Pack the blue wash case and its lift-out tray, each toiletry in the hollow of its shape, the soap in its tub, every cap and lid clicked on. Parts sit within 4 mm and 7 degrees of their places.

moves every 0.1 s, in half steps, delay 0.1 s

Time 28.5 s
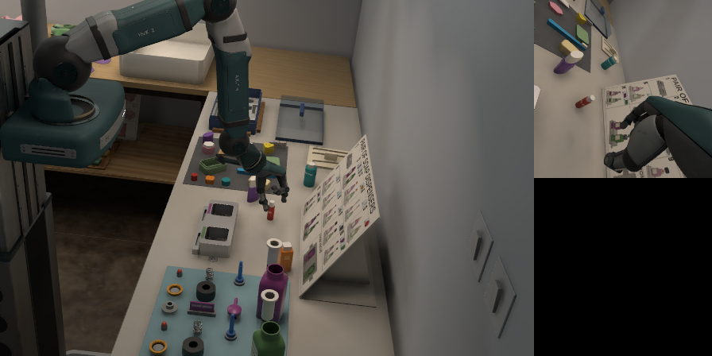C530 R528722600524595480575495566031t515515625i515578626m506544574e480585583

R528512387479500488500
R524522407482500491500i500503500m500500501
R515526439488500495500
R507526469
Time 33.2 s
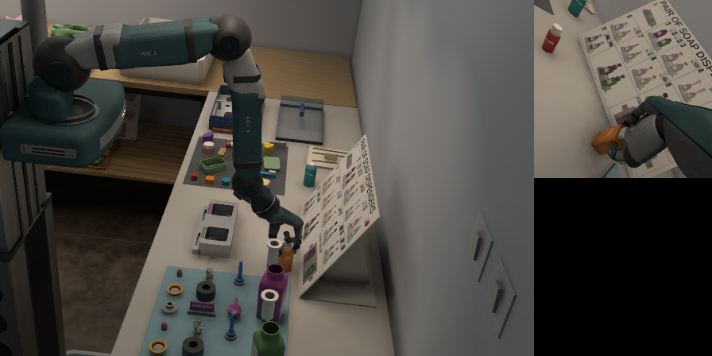C530 R535738573510597479591499541015t515526624i516569625m506544566e489599566

R491506505460450473500
R490506503463454468500t501508498m500501498
R492506502470466472500
R496504501481478479500
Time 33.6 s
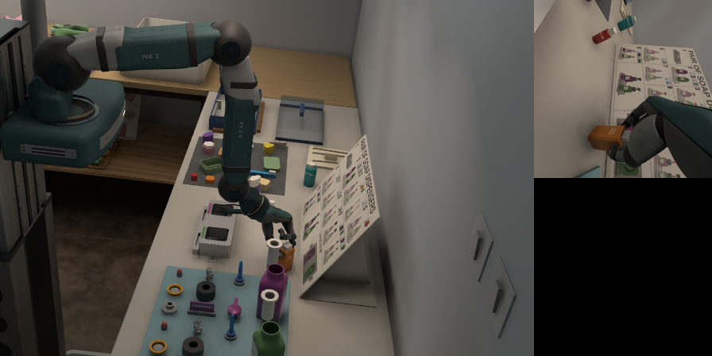C530 R535738573539584462571500571015t515526624i516569625m506544564e489604569

R500502500496496495500
R502498499509510510500
R504490499516518518500
R506478498518520517500
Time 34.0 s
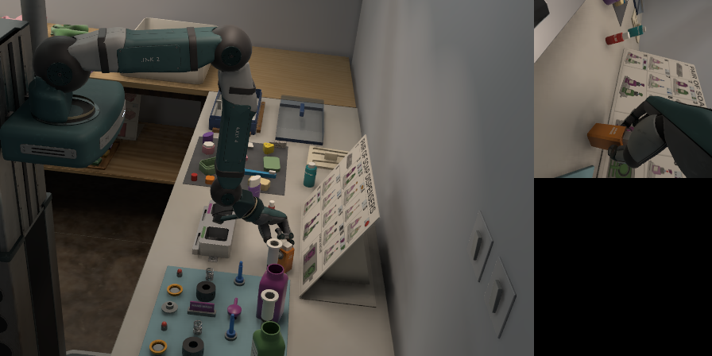C530 R534738573545580460567500574016t515526624i516569625m506545563e490606570

R504452499512514511500
R502426499
R500412500
R500414500
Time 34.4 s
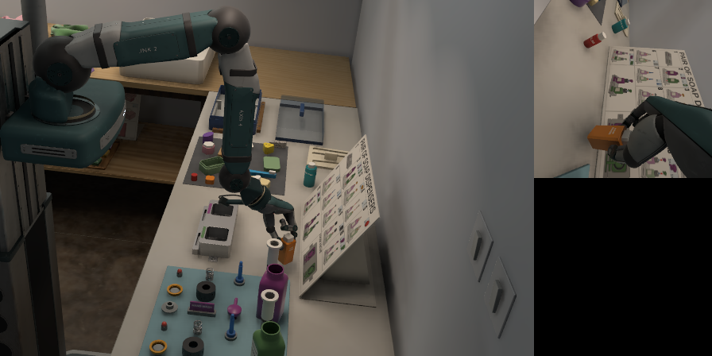C530 R535729573534587463574499568016t516526624i516569625m506545563e487594569

R502436499
R501462497
R501482497
hold
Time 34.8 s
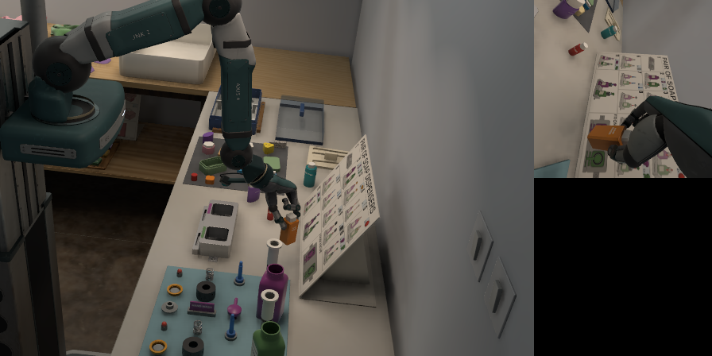C530 R535715573534587463574499568016t516526624i516569625m506545563e482581568

hold
hold
B500500502
B500500506
B500500512
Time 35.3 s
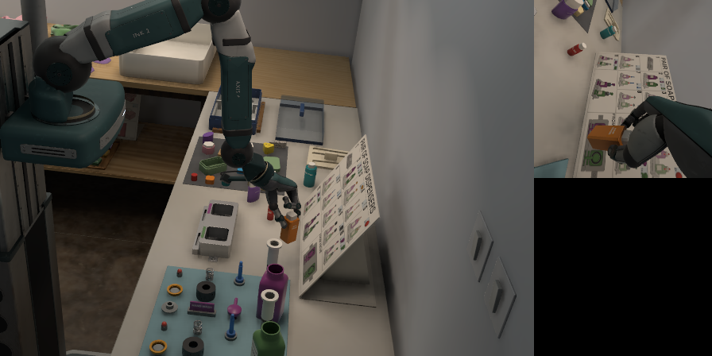C530 R535714573534587463574500568016t516526624i516569625m506545563e482580568

B500500520
B500500527
R499498503 B500500533
B500500538
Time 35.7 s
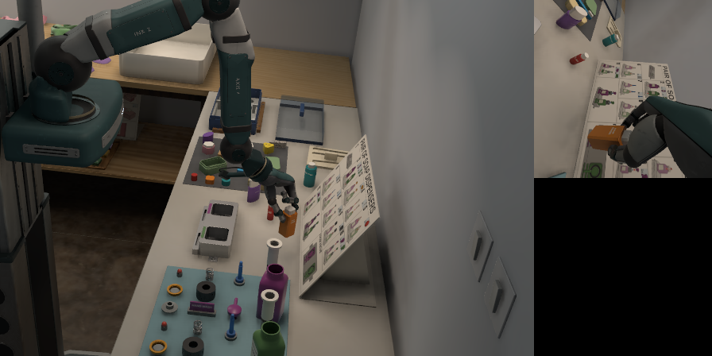C530 R534714581536587465570500571016t516526624i516569625m506545563e481580573

B500500545
B500500551
B500500556
B500500561
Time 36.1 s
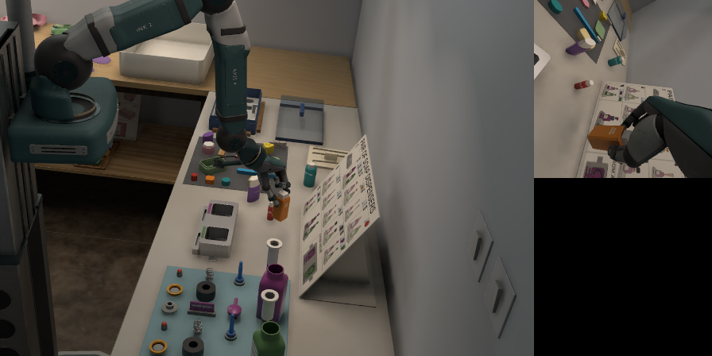C530 R529714599540587470560500580016t516526624i516569625m506545563e478580584

B500500565
R499500503 B500500569
B501500573
B501500577
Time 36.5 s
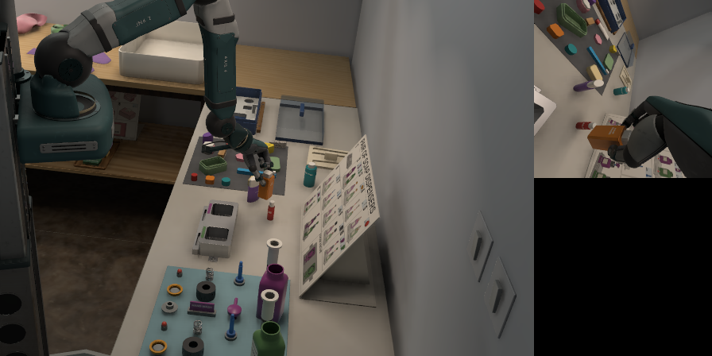C530 R518714625545587479544500590016t516526624i516569625m506545563e471580600

R500500500498500501500 B500500580
B500500582
R498498501500500500500 B500500584
R500498500 B500500585
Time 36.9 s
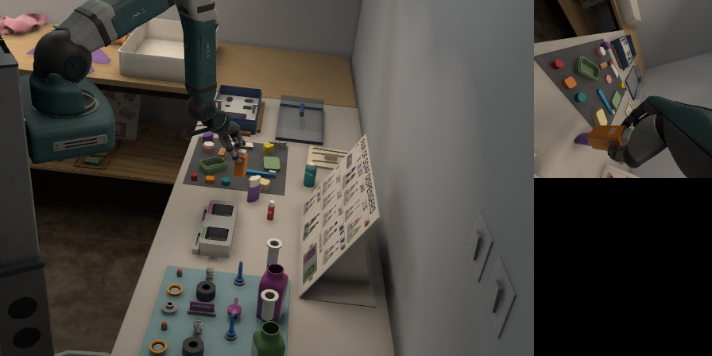C530 R499714653549587489521500598016t516526624i516569625m506545563e459580618

B500500586
B500500586
B500500586
B500500586
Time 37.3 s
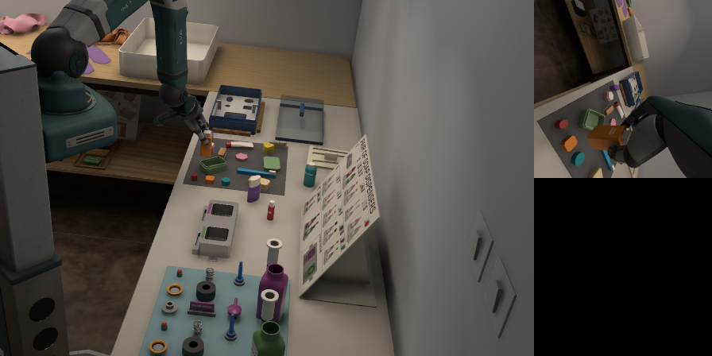C530 R471714677550587502496500600016t516526624i516569625m506545563e441580633

B501500584
B501500582
B500500580
B500500577
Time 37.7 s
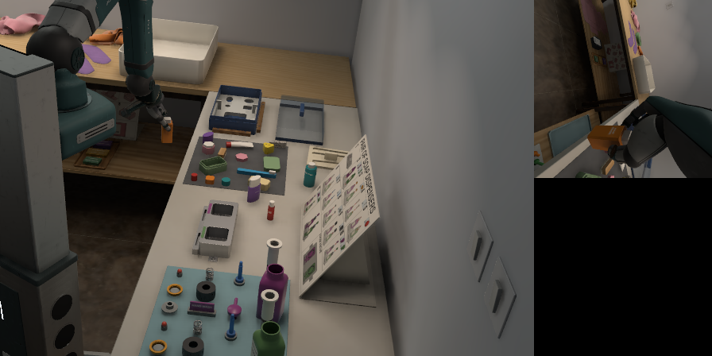C530 R438714693548587514471500596016t516526624i516569625m506545563e421580643

B500500573
B500500569
B500500565
B500500561
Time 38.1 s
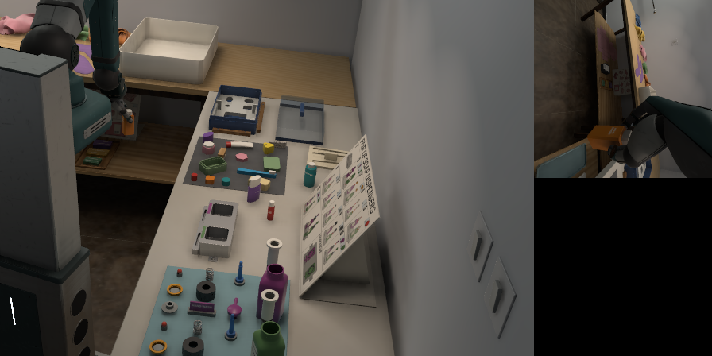C530 R407714700543587524450500587016t516526624i516569625m506545563e401580647

B500500555
B500500549
R502500499 B500500544
B500500539
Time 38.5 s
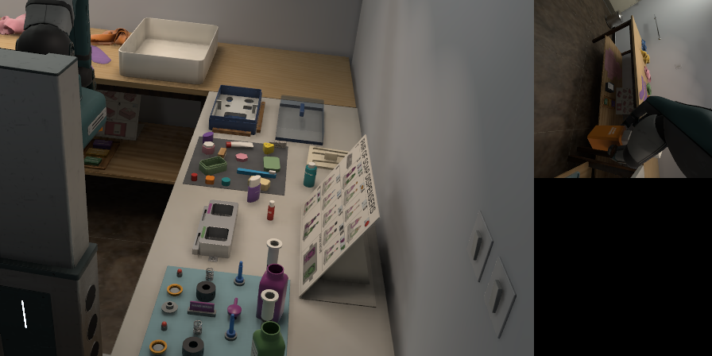C530 R383714701539587531437500577016t516526624i516569625m506545563e385580648

B500500532
B500500525
B500500519
B501500513
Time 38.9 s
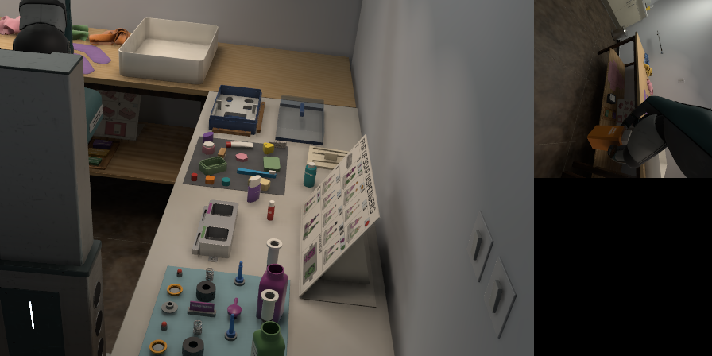C530 R369714699535587535429500571016t516526624i516569625m506545563e376580647

R503500501
R503500501 B504500501
Rt501507499 B512500500
B522500500
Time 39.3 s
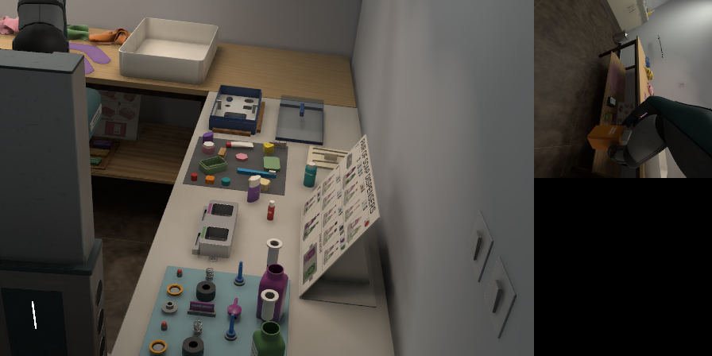C530 R366714699535587536428500569016t516526624i516569625m506545563e374580647

B532500500
B542500500
B550500501
B557500501
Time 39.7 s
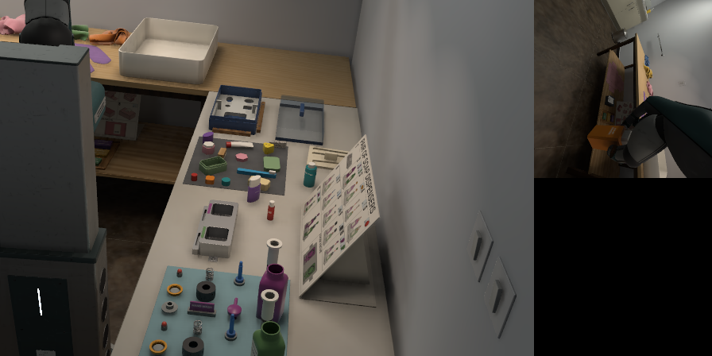C530 R366714712535587536428500569016t516526624i516569625m506545563e375580660

B562500501
B566500501
B569500501
B569500500
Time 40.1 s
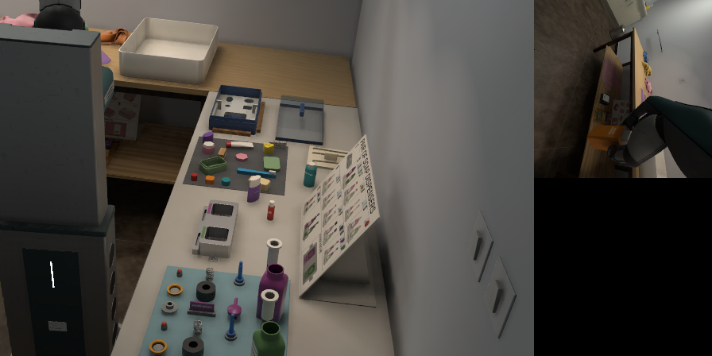C530 R366714738535587536428500569016t516526624i516569625m506545563e374580686

B568500500
B565500500
B562500500
B556500500
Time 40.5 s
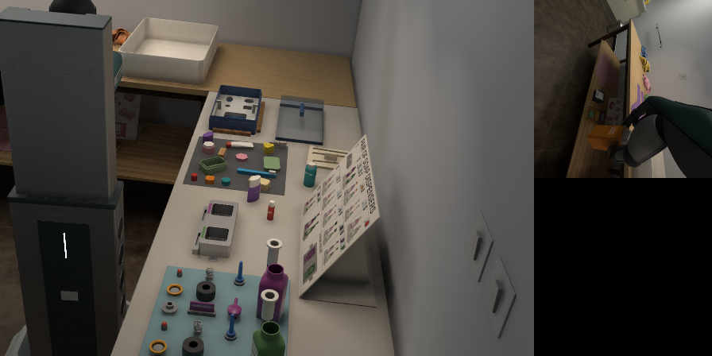C530 R365714767535587536428500569016t516526624i516569625m506545563e374580715

B549500500
B541500500
B531500500
B521500501
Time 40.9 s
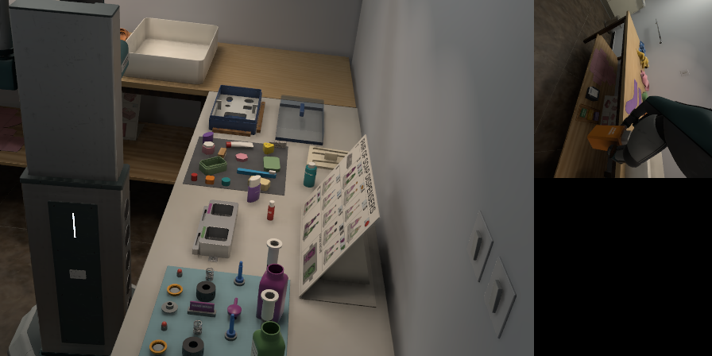C530 R365714789535587536428500569016t516526624i516569625m506545563e374580737

B511500500
hold
hold
hold
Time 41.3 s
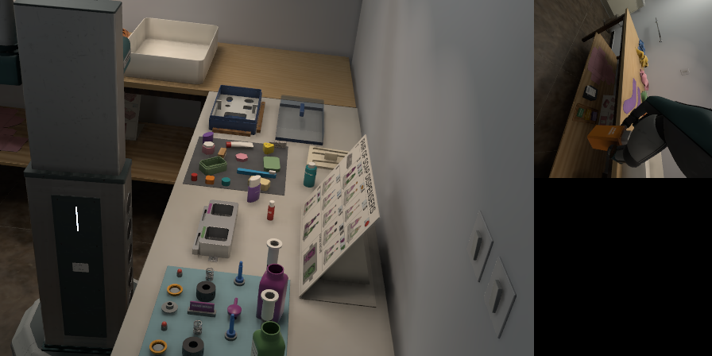C530 R365714795535587536427500569016t516526624i516569625m506545563e374580743

hold
R503500501500500500500
R513500500500502500500t500510498i501489497
R530498503500506500500t500511498i501488497
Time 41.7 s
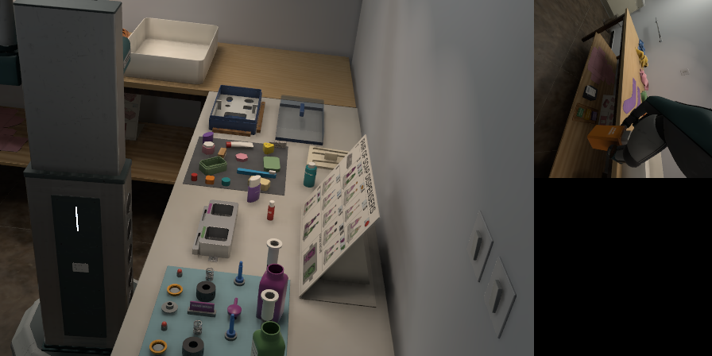C530 R365714795535587536428500569016t516526624i516569625m506545563e374580742

R566500509500514500500t500513497i501487496
R600500513500522500500t501513497
R622500515500526500500
R631498516500528500500
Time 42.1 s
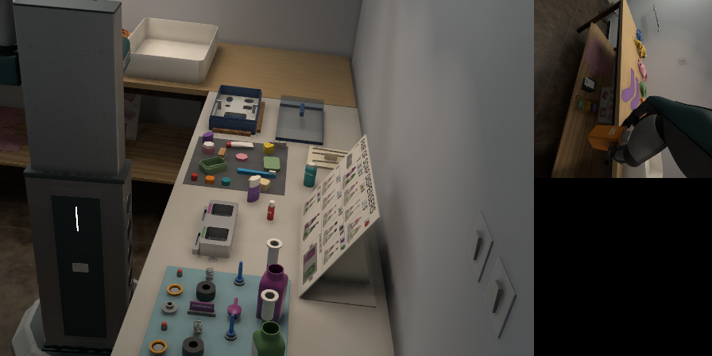C530 R378714796538587532435500576015t515526624i515568625m506545563e382580744

R633498517499528498500
R635500517501528497500
R637500516501528497500
R637500516499526498500
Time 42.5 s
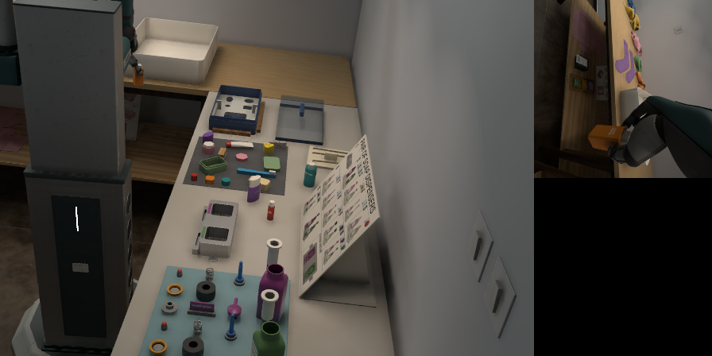C530 R406714800544586524452500588015t516526624i515568625m506545563e398581744

R635498517499526498500
R635498517499526498500
R637498516501524497500
R636500514501524497500
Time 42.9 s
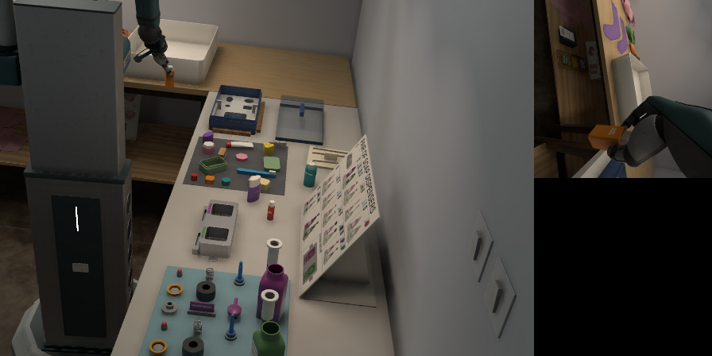C530 R434714803548586515469501595015t516526624i515568625m506545563e413583742

R634500515499522498500
R637498516499520498500
R634500515499520498500
R634502515501520497500
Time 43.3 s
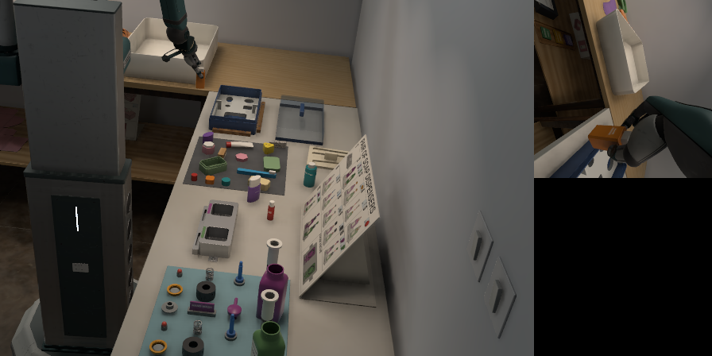C530 R463714807551586506485501599015t516526624i515568625m506545563e426588740

R633518515501518497500
R630536514499516498500
R615558513499514498500
R593568511501512497500
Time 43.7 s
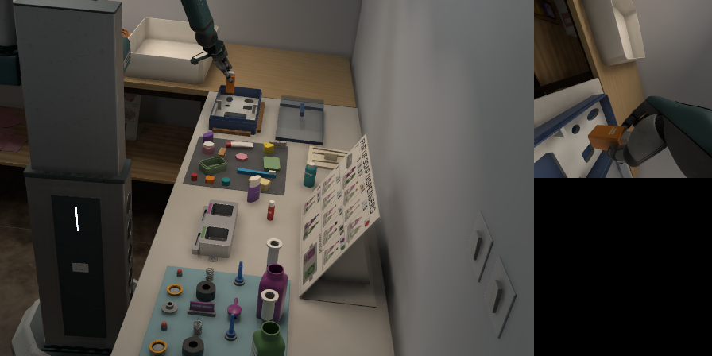C530 R491718810551586499499502600015t516526624i515568625m506545563e438601737

R559562507t500513496i502488497
R528546504
R509524501
R501508502502500499500
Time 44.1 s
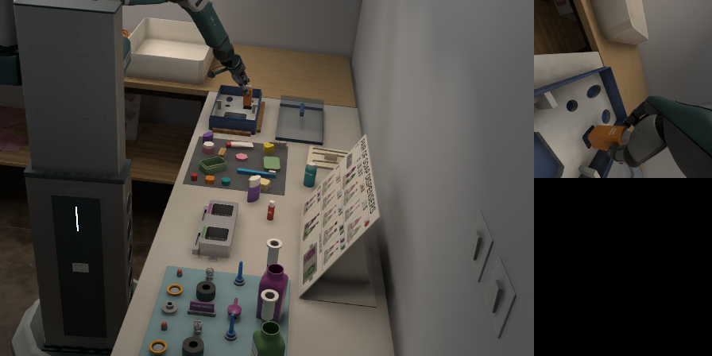C530 R505731811552585496504502600015t515526624i515568625m506545563e443620735

hold
hold
hold
R500500500
hold
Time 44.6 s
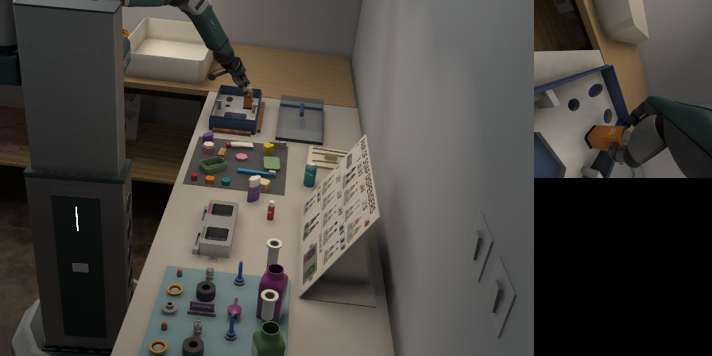C530 R506732811552585497504501600015t515526624i515568625m506545563e443622735

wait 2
R500500500
R500504500499500503500
R500508500
R500508500
R499510498
